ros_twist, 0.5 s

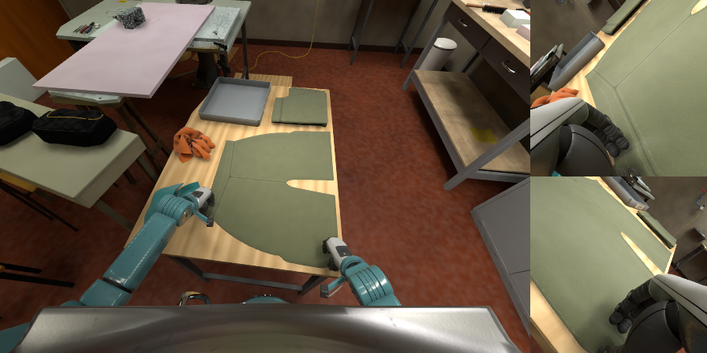R 286 -199 736, 1 0 -100, 100 4 1, 28, tips 15 25 125, 21 69 125, 4 68 125. L 457 203 737, 0 0 -100, -99 13 0, 26, tips 15 -26 125, 21 -67 126, 4 -67 125. Base. Head 0 55. Camera 117 0 1423, 57 0 -82, 0 -100 0

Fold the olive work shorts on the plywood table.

right_twist: {linear: {x: 0.010, y: 0.001, z: 0.000}, angular: {x: 0.00, y: 0.00, z: 0.00}}
right_gripper: {position: 0.012}
right_thumb: {thumb_x: 0.000, thumb_y: 0.014, thumb_z: 0.001}
right_index: {index_x: 0.000, index_y: -0.014, index_z: 0.000}
right_middle: {middle_x: 0.000, middle_y: -0.013, middle_z: 0.000}
left_twist: {linear: {x: 0.010, y: -0.002, z: 0.000}, angular: {x: 0.00, y: 0.00, z: 0.00}}
left_gripper: {position: 0.000}
left_thumb: {thumb_x: 0.000, thumb_y: -0.010, thumb_z: -0.001}
left_index: {index_x: 0.000, index_y: 0.014, index_z: -0.002}
left_middle: {middle_x: 0.000, middle_y: 0.014, middle_z: 0.000}
cmd_vel: {linear: {x: 0.000, y: 0.000}, angular: {z: 0.000}}
head: {pan: 0.00, tilt: 0.00}
